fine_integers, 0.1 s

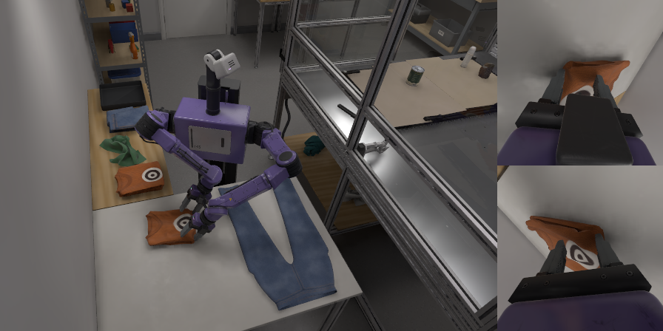R 406 -43 38, 38 -47 -80, -23 79 -57, 56. L 531 -7 33, 16 -55 -82, 23 -79 57, 57. Base. Camera 1378 251 1329, -71 -3 -70, -12 99 7
40650,-4298,3783,-4808,26726,-7942,5562,53142,-722,3327,25116,3631,1114,5658,0,0,0

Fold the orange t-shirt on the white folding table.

40671,-4383,3551,-4831,26725,-8005,5651,53189,-749,3250,25110,3625,1111,5677,-3,1,2
